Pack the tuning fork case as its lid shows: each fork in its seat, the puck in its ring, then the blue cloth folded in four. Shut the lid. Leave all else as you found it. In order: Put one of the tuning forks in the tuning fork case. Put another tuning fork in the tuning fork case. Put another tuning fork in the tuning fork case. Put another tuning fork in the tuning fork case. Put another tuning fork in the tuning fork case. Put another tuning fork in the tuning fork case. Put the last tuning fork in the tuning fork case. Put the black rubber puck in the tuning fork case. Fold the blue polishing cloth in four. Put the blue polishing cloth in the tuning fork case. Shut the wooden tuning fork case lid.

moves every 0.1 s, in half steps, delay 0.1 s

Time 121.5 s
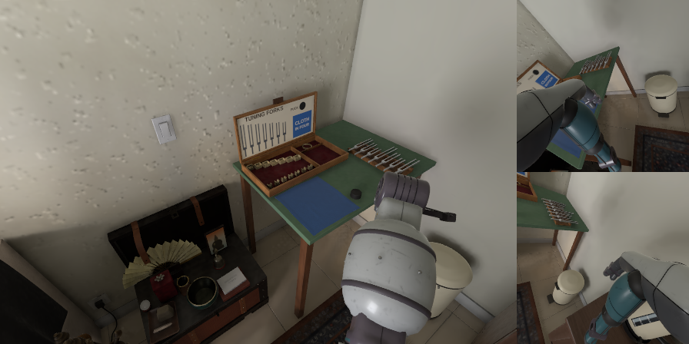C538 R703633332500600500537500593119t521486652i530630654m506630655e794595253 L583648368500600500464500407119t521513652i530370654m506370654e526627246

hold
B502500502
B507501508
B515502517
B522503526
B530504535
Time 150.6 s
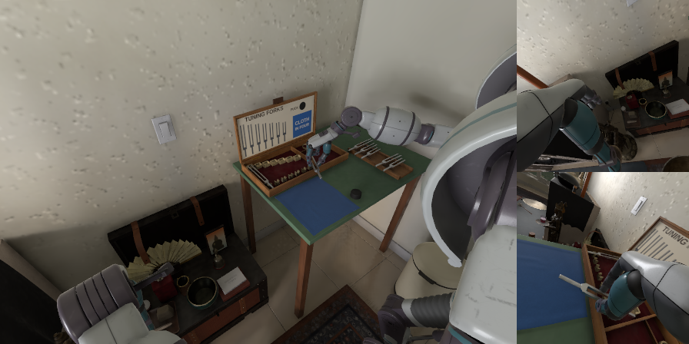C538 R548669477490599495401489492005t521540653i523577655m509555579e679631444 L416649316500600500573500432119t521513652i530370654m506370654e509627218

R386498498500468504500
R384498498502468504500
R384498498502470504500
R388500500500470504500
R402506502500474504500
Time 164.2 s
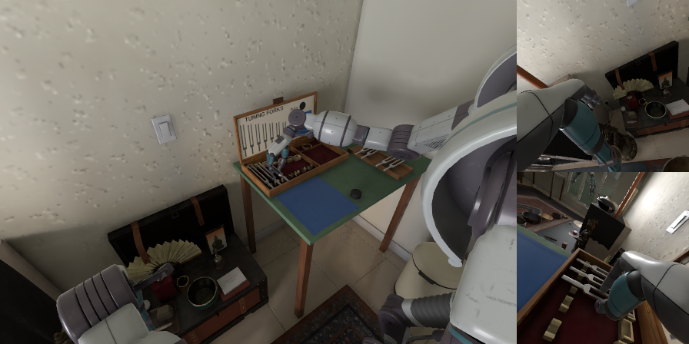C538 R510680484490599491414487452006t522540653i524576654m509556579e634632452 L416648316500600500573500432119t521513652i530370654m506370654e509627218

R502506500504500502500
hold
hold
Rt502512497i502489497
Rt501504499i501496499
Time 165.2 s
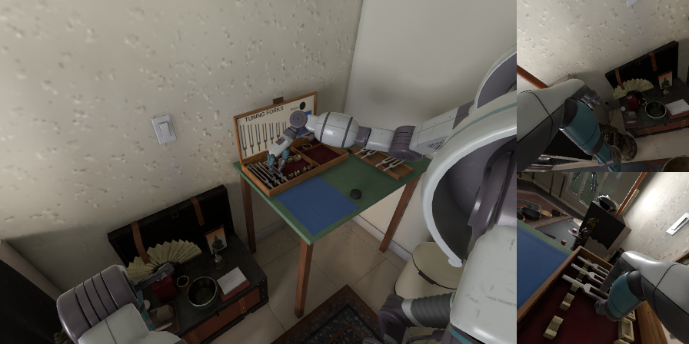C538 R510681484489599493414487451009t521538653i524578655m509556579e635633452 L416648315500600500573500432119t521513652i530370654m506370654e509627218

Rt500498500
Ri499503500
hold
hold
R500500500i499503500
R500498500
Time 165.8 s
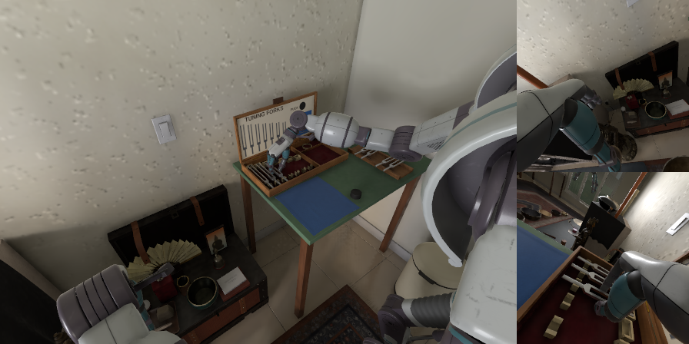C538 R510681484489599493414487451011t521536653i523579654m509556579e635633452 L416648316500600500573500432119t521513652i530370654m506370654e509627218

R502482500i499504501
R504464502
R506448504500502500500i499501500
R516446504500504500500t500499500i500499500m500499506
R542460505500514500500m500500507
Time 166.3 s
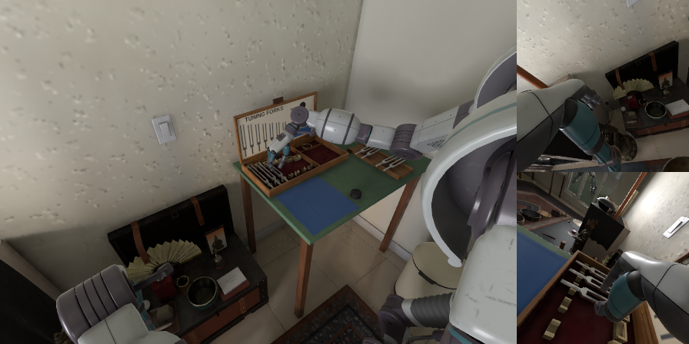C538 R511673484489599493413487452012t521536653i523582655m509556579e638630454 L416648315500600500573500432119t521513652i530370654m506370654e509627218

R570480505498524498500m500500507
R596496506498532496500m500500505
R610498510498536498500m499501504
R614500510498536498500m500500503
R612502510498536496500m500500503
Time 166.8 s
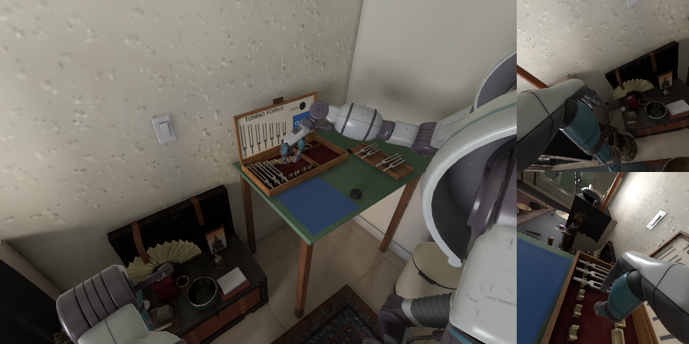C538 R533668486489599496404488476013t521535653i523582655m509555588e668629451 L416648316500600501573500432119t521513652i530370654m506370654e509627218

R612502508498538496500
R612502508498538496500m500500502
R612502510500536496500m500500502e613466462
R612502510500536496500
R610502508498536496500
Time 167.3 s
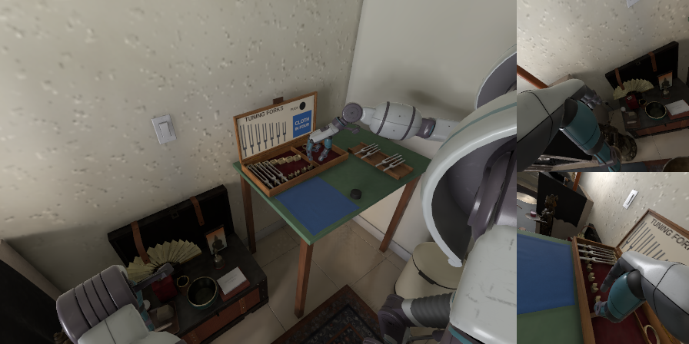C538 R563668489491600498401491510013t521535653i523581655m509555592e699620441 L416648315500600501573500432119t521513652i530370654m506370654e509627218

R606500508498536496500e587476442
R608502510500536496500e577494429
R612504510500538494500e571496423
R612504510500538494500e565496421
R612500510500538494500e557500417
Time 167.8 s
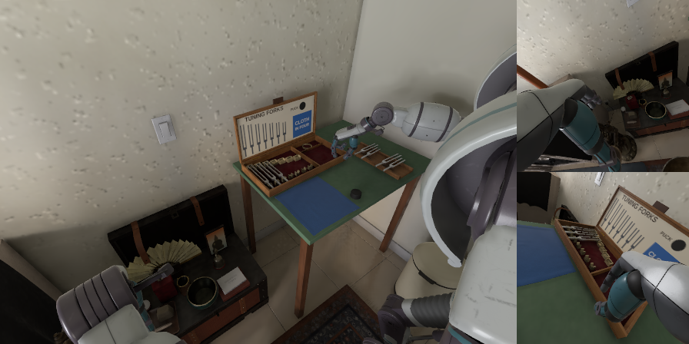C538 R593668491493600500410494543013t521535653i523581655m509555592e721616423 L416648315500600501573500432119t521513652i530370654m506370654e509627218

R612504508498538494500
R612502510498538494500
R612504510498538494500
R612504510500538494500
R610502510500536494500
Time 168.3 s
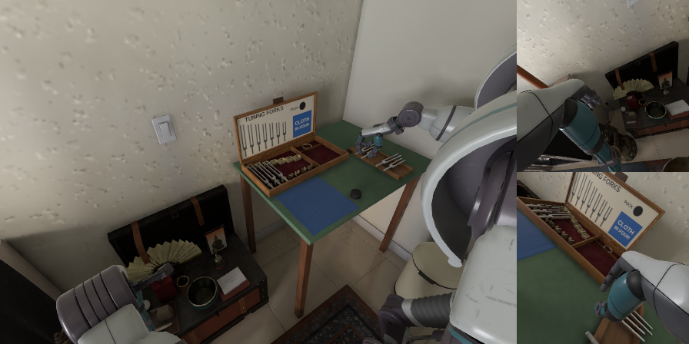C538 R623668494496600500430497571013t521535653i523581655m509555592e731618399 L416648315500600501573500432119t521513652i530370654m506370654e509627218

R608504510500536494500
R594508508498532494500
R574512507498526496500
R546520503500516496500
R522528502500508498500
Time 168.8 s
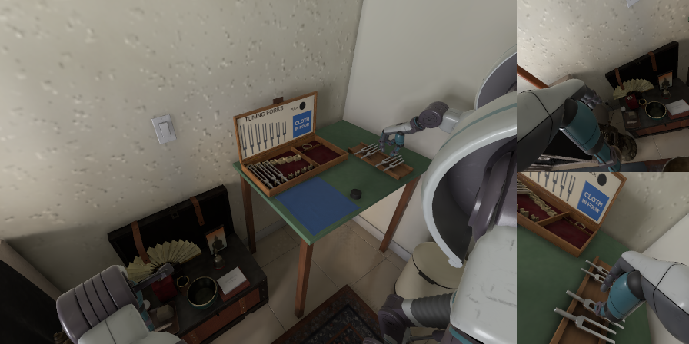C538 R647670496499600500452499588013t521535653i523581655m509555592e734620385 L416648315500600501573500432119t521513652i530370654m506370654e509627218

R506522500
hold
R500502500
hold
R500502500
R498510502500500498500
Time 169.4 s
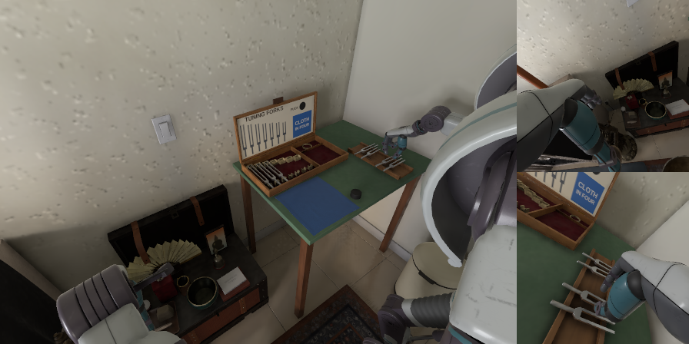C538 R649673496499600500454500589013t521535653i523581655m509555592e733622384 L416648315500600500573500432119t521513652i530370654m506370654e509627218

R498520504
R500524504
R500522500
R500516500
R500508500
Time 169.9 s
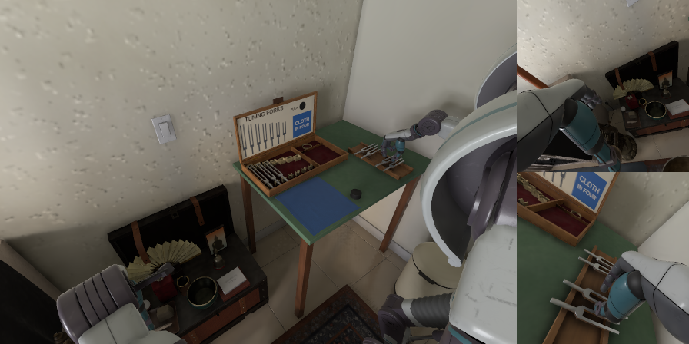C538 R648678496500600500454500589012t521535653i523581655m509555592e732623384 L416648316500600500573500432119t521513652i530370654m506370654e509627218

R498502504
R496500508
R494500510
R496502508
hold
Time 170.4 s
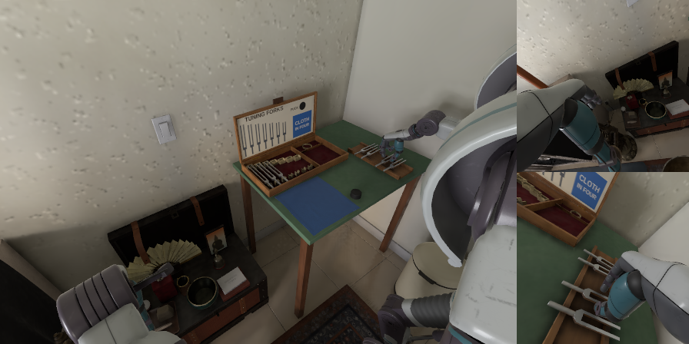C538 R647679498500600500454500589013t521535653i523581655m509555592e731624386 L416648316500600500573500432119t521513652i530370654m506370654e509627218

R502504496
R502506494
R502506496
R500506500
R500506500
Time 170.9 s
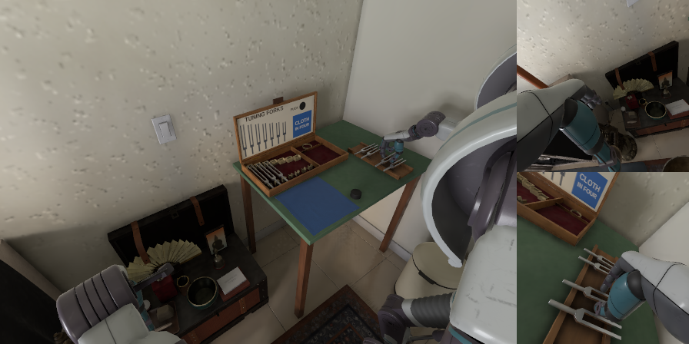C538 R648680498500600500454500589013t521535653i523581655m509555592e731624385 L416648315500600500573500432119t521513652i530370654m506370654e509627218

R500504500
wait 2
Ri500499500
Rt500504500i500495500
hold
Rt500504500i501495500
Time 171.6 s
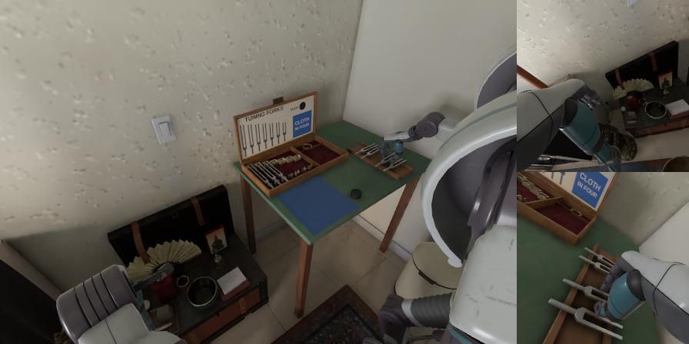C538 R648680498500600500454500589010t521537653i523579655m509555592e731624384 L416648315500600500573500432119t521513652i530370654m506370654e509627218

Rt500499500i500499500
Rt501505499i501494498m500499499
Rt501511497i502488496m500499496
Rt502516495i503484495
R500498500m500500496
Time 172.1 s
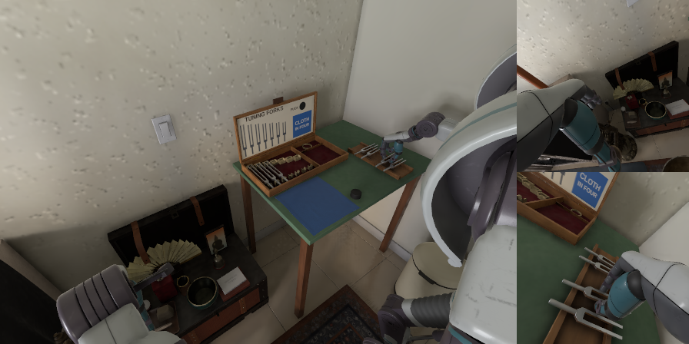C538 R648681498500600500454500589006t521539653i524576654m509554589e731624384 L416648316500600500573500432119t521513652i530370654m506370654e509627218

R498478500t501516496m500500496
R496454500t501515496m500500496
R480446498500492500500m500500496
R460452495500484502500m500500496
R432470493500476502500
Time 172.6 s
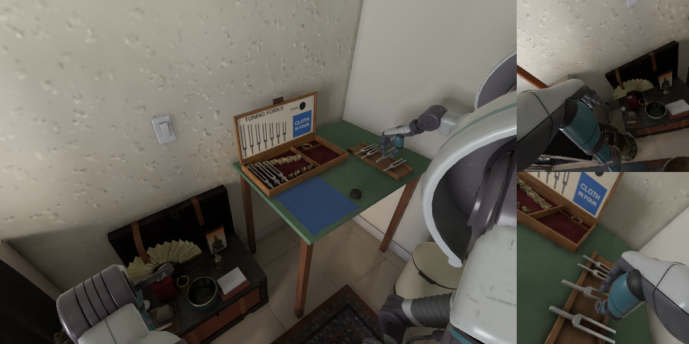C538 R643671497500600500449499586005t521539653i524576655m509554583e733621389 L416648315500600500573500432119t521513652i530370654m506370654e509627218

R410488492500468504500t502514496m500500496
R398498492500462504500
R396502490500460506500
R394500490500460506500m500502499
R394500490498460506500
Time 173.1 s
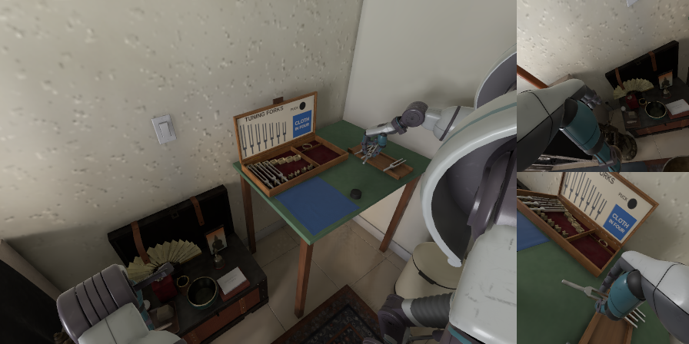C538 R617669494497600500424497565006t521539653i524576655m509555579e729616408 L416648316500600500573500432119t521513652i530370654m506370654e509627218

R394500492498462506500
R394500492500462508500e455492583
R394500490500460508500e447496579
R392498488500460506500e439502577
R394498490500462506500e431510571
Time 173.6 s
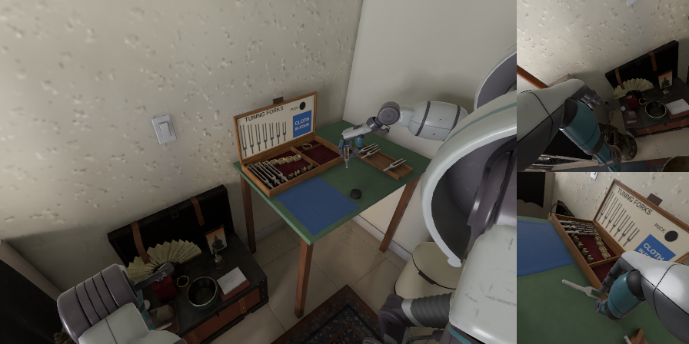C538 R589669492493600498406494534006t521539653i524576655m509556579e717613431 L416648316500600500573500432119t521513652i530370654m506370654e509627218

R398502490498462506500e423522559
R396498492498462508500e413532552
R394498492500462508500t503515496e403540546
R392502490500460506500e395544540
R392498490500460506500e387542538
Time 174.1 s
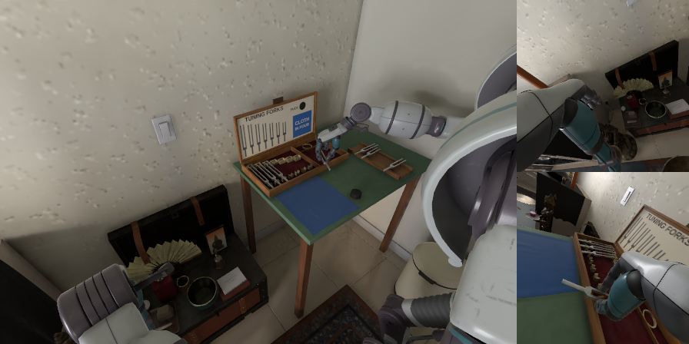C538 R561670489490599495400490499006t522539653i524576655m509556579e693622445 L416649316500600500573500432119t521513652i530370654m506370654e509627218

R392498490500462506500
R394502490500462506500
R394496492500462506500
R396498490500462504500
R404506494500466504500
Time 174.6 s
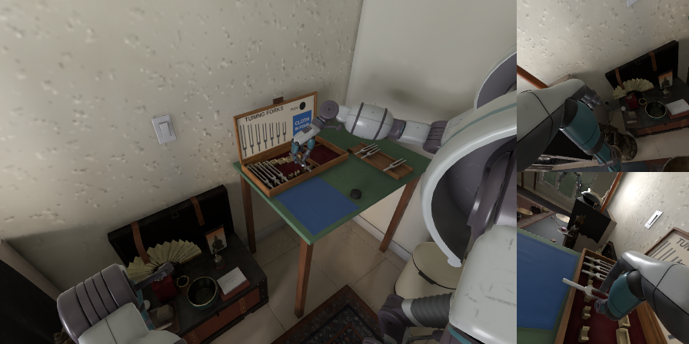C538 R533669486488599491408486464006t522539653i524576655m509556579e660629453 L416648316500600500573500432119t521513652i530370654m506370654e509627218

R418516499500472502500
R446524503500482502500
R472526506
R490520506500498500500
hold
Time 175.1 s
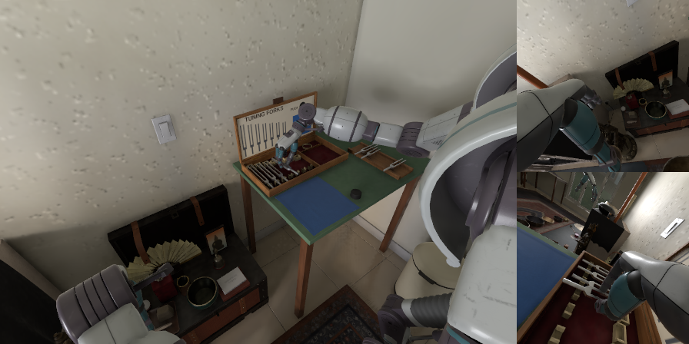C538 R520675487489599488414484451006t522539653i524576655m509556579e643630454 L416648316500600500573500432119t521513652i530370654m506370654e509627218

hold
R500500500
R500500500502502500500
R498504502502508498500
R498510502500516494500
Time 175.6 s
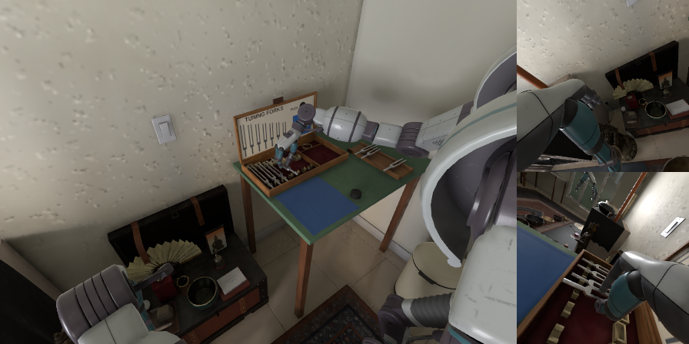C538 R519675487489599490413485452006t522539653i524576655m509556579e643631454 L416648315500600500573500432119t521513652i530370654m506370654e509627218

R498514502500514494500
R498516502
R498514502
R498512502500500502500
R498508502502500502500
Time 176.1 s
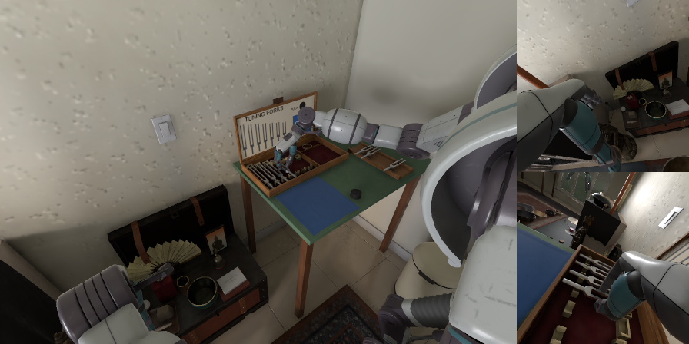C538 R519679488491599490410487458006t522539653i524576655m509556579e643632453 L416648316500600500573500432119t521513652i530370654m506370654e509627218

R500508500506500504500
R500506498506500504500
R502506498504502504500
hold
R500502500502500500500
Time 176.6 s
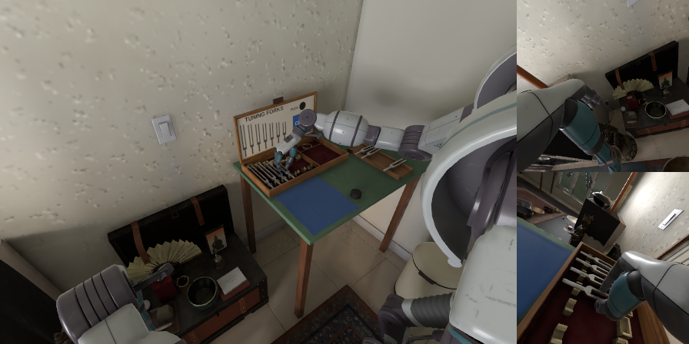C538 R519680488488599494410486458006t522540653i524576655m509556579e645633452 L416648315500600500573500432119t521513652i530370654m506370654e509627218

hold
hold
Rt502509498i501491498
Rt500501500i500498500
R500502502t500499500i500501500
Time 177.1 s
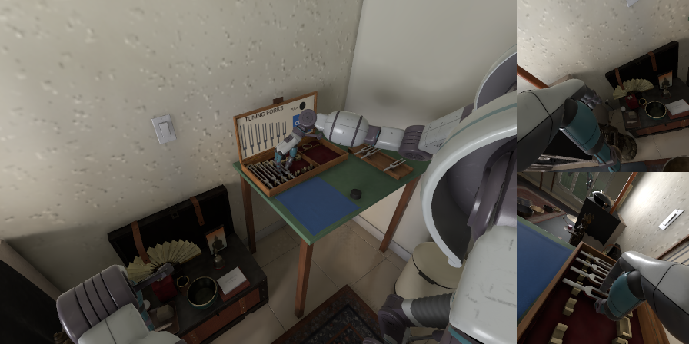C538 R519680488488599495410487458007t522539653i524577655m509556579e645633452 L416648315500600500573500432119t521513652i530370654m506370654e509627218

hold
Rt500499500
R500500500t500499500i500501500
Rt500498500i499502500
Ri500503500
hold
